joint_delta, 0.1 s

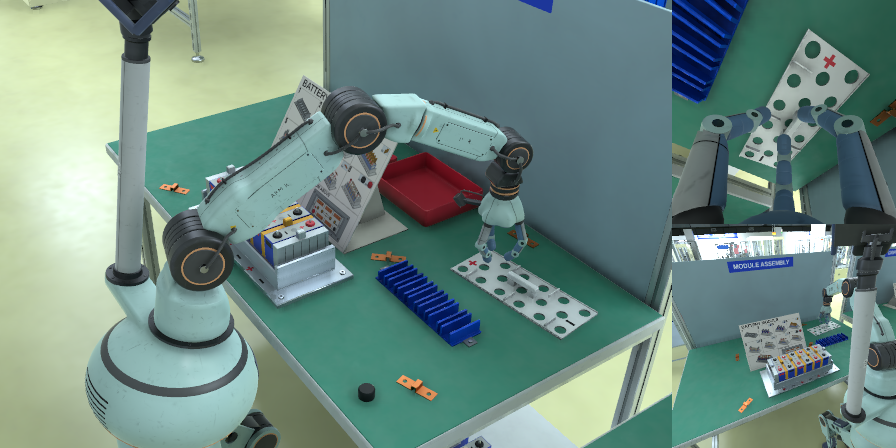R joints 15 39 66 3 65 -23, 578 -161 101, 0 -1 -100, 99 12 0, 36, tips 0 -26 147, 23 13 147, -22 13 147. Torso joints 206. Base. Camera -502 -1191 1153, 45 70 -56, 84 -54 0

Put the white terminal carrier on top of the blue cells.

R513600339501562484501t500499501i500500500m500500500 B500500500
